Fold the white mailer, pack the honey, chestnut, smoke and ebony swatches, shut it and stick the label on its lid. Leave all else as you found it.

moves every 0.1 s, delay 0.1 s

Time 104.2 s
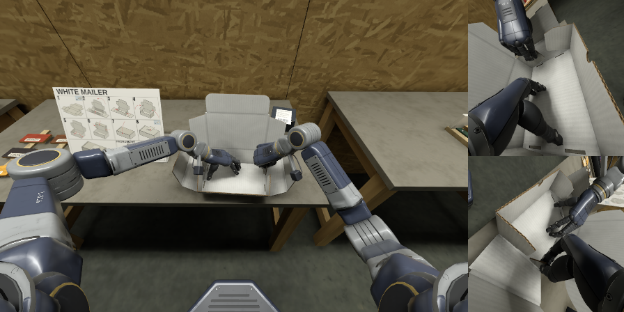C547 R531629359520591536402519506000t514538624i520551626m506550623r490543556l478542551e585609285 L489638354501600500404501471096t515511623i521398625m504392624r487393621l472397603e405568302 E500548

L499456497t499515493i500490495m500489494r500492495l501493495e497470502
Rt505527488i499485494m499495498 L500452497500498500500i500489494r500493496l500495496e494471498
L499458496500495499500i500495496l500496497e493476496
L497468495501491498500t502502498i500495496e490478492
L494482494502486498500t501501499i500495496e488478489
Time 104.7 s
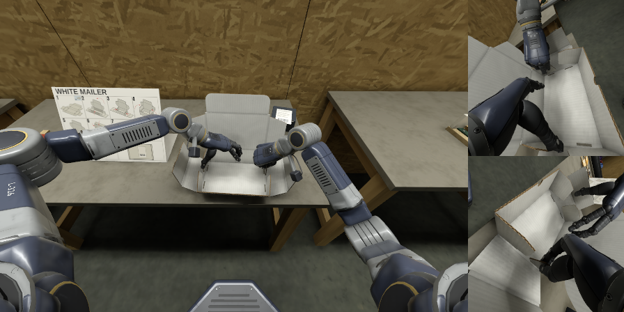C548 R531629358520591537402519506000t514538624i519551626m506550624r490543556l478542551e585609284 L489617353501600500405501468096t514523618i521388621m504383619r487383615l472388597e402554300 E500548

L494491492503483498500i501495496e489476488
L494493491503483497500i501495496e492473488
L494493491503483497500i501496496e493474488
Rt505527488m500495498 L494494490503482497500e494480489
L494494490502483497500i500498497e493488490
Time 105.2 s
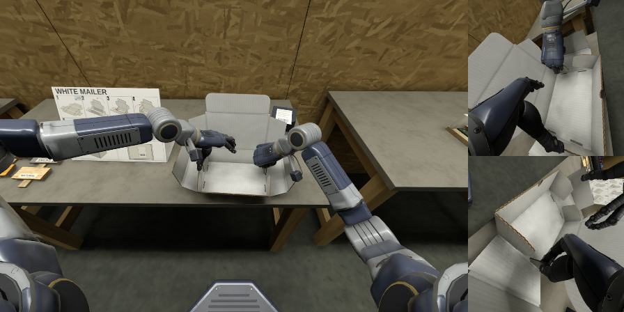C548 R531628358520591537402519506000t514538624i518550625m505550624r490543556l478542551e585609284 L486610350505600507420508441096t515524617i521385620m504383619r487382615l472386595e397539293 E500548

L494494490502483497500i500499499e492501492
L495493491503482496500e490513493
L494493491503482497500e491516495
L493495492502482498500e494514498
L493500492502482499500e498513502
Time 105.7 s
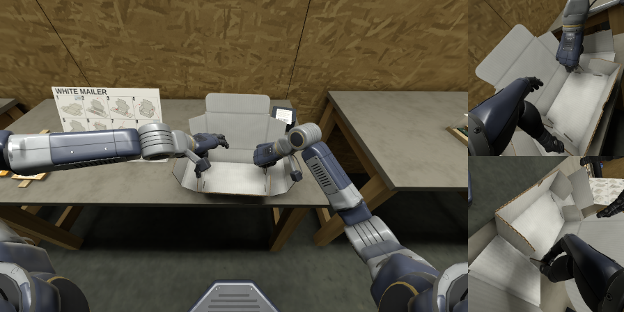C548 R531628358520591537402519506000t514538624i518550625m506550624r490543556l478542551e585609284 L482606345507599514444516418096t515524617i521383618m504383619r487382615l472386595e392540288 E500548

L492505491501483501500
Rt504527488 L492507491501483502500
L491509491500482503500
L490510491500482503500
L490511491500483503500e514506514
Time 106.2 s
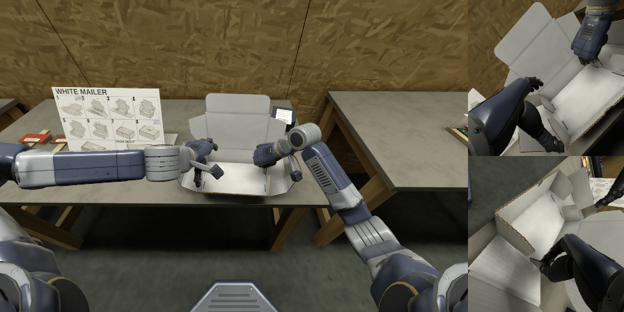C548 R531629358520591537402519506000t513538624i518550625m506550624r490543556l478542551e585609284 L477608340500598518475518405096t515524617i521383618m504383619r487382615l472386595e394547292 E500548

L490511491500483503500
L491512492500484503500
L492517495500489502500
L493522498500495502500
Re499500500 L495523501500498501500e503510502
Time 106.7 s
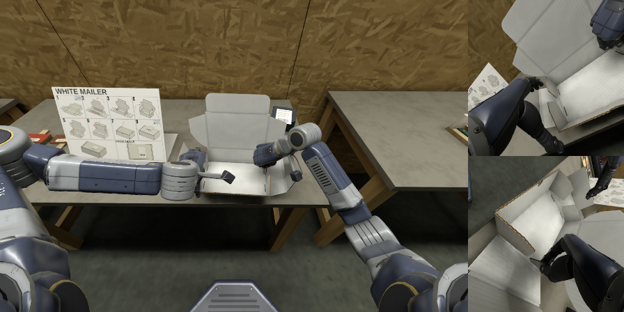C548 R531628358520591537402519506000t513538624i518550625m506550624r490543556l478542551e585609284 L472616337491598517503518402096t515524617i521383618m504383619r487382615l472386595e400553298 E500548

L498519505
Rt503527488 L501513511
L502507512500501500500
L501502507
hold
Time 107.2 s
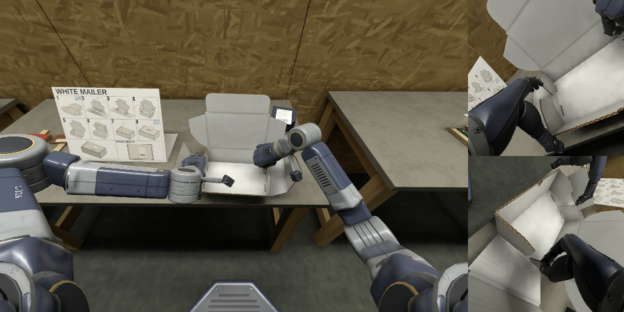C548 R531629358520591537402519506000t513538624i518550625m506550624r490543556l478542551e585609284 L471625341490598517504518402096t515524617i521383618m504383619r487382615l472386595e401557299 E500548

hold
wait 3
L499499498
hold
hold
Rt502527488m500496499
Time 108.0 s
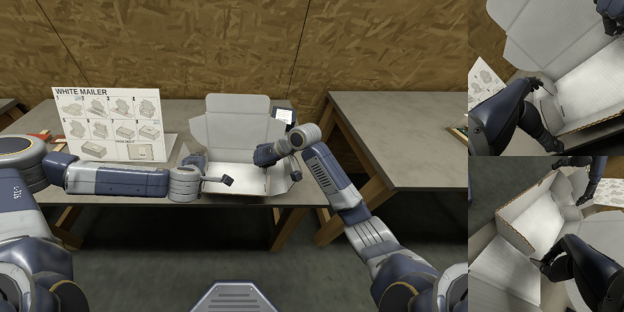C548 R531629358520591537402519506000t513538624i518550625m506550624r490543556l478542551e585609284 L470625341490598517504518402096t515524617i521383618m504383619r487382615l472386595e401557299 E500548

hold
L501501501498500500500
L503504504493499498500
Rm499495498 L504506506488499498500
L503507505485502498500t500499500e503493502
L503505503487503499500e502493502
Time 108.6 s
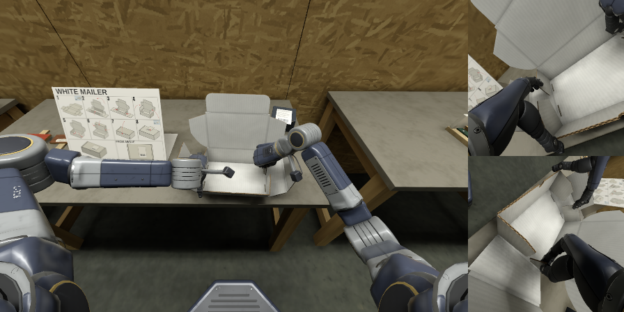C548 R531629358520591537402519506000t512538624i518550625m505550624r490543556l478542551e585609284 L471627342492600504505504400096t515524616i521383618m504383619r487382615l472386595e401557299 E500548

hold
L501501499498500500500
Lm501500500
L500500499
R500505498501500500500 Li499500500
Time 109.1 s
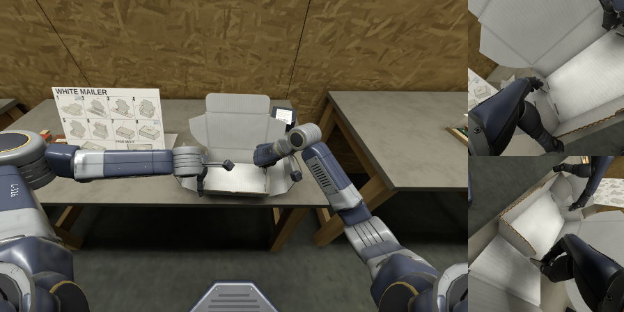C548 R531629358520591537402519506000t512538624i518550625m505550624r490543556l478542551e585609284 L472628342493600495503495400096t515523616i522383618m504382619r487382615l472386595e402556300 E500548

R500509496506500499500
R500511494510500499500
R500511493511500499500
R500509494509499499500
R500507497
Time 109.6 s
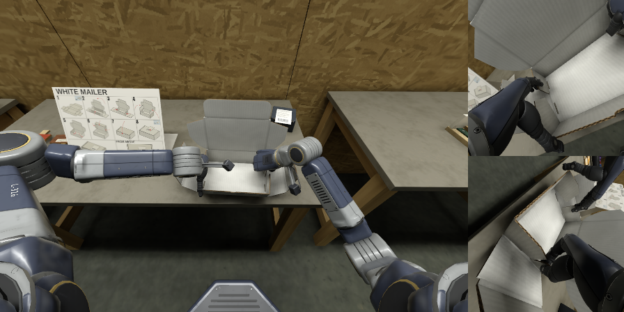C548 R531631356521584550402518509000t512538624i518550625m505550624r490543556l478542551e584615276 L472628342493600495503495400096t515523616i521384618m504383619r487382615l472386595e402556300 E500548

R500505499501500500500
hold
hold
R501505500 L500500505
R501506500t502528488 L500500510500501500500m501500500
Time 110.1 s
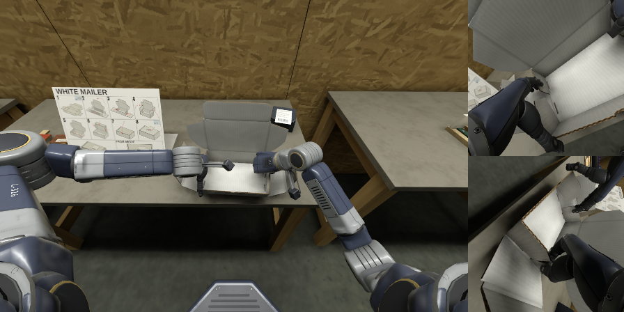C548 R531632356520582553402518510000t512538624i518550625m505550624r490543556l478542551e584617273 L472628343493600495503495400096t515523616i521384618m504383619r487382615l472386595e402556300 E500548

R500508500 L501500512t501500500
R500508500 L501500511
L501500507
L501501503t501501501
R500508500 L501501501500500506500i500499500
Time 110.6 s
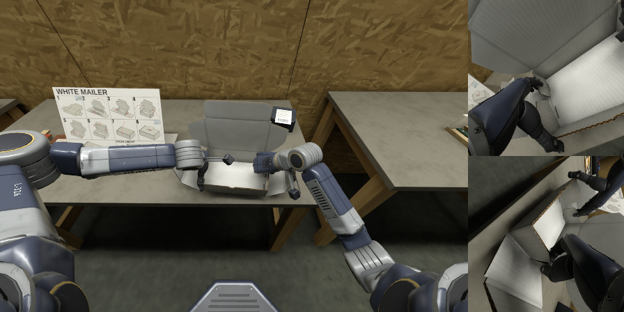C547 R531632356520582553402518510000t511537624i518550625m505550624r490543556l478542551e584617273 L472628348493600494502495400096t515523616i521384618m504383619r487382615l472386595e403556301 E500548

R500509500 L501501500500500512500e521492515
L502501500500500514500t500499500i499499499
L502502500500500515500t499499500
L501502501499500515500t499499500
Rt507526489m500491495 L501501500499500514500t501499500e528493513
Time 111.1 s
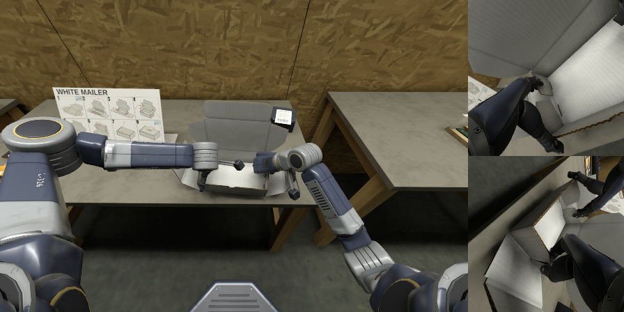C547 R531632356520582553402518510000t511537624i518550625m505549624r490543556l478542551e583617273 L472629348471595494503495400096t514524617i522383617m502383619r487382615l472386595e413554308 E500548

L501501500500499509500
Lt502499500i496500500m504499500
Lt502499500i495501500
R501509500
Lm505500499
